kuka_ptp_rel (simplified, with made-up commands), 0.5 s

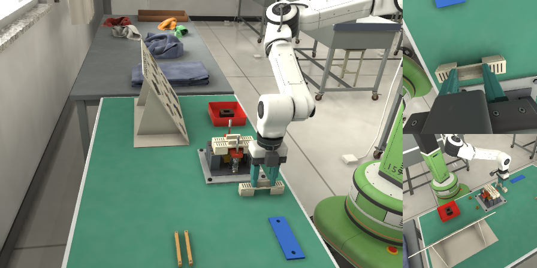R joints 36 77 -119 97 72 -64 0, 837 48 46, 0 0 -100, 93 -36 0, 43. Torso joints 526. Base. Camera 1410 636 639, -46 -74 -49, -86 50 4

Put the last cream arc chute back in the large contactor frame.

PTP_REL {A1 3.01, A2 6.52, A3 4.75, A4 7.52, A5 5.15, A6 -4.60, A7 0.84}
GRIP(33.0)
SET_torso({t1 1.0})
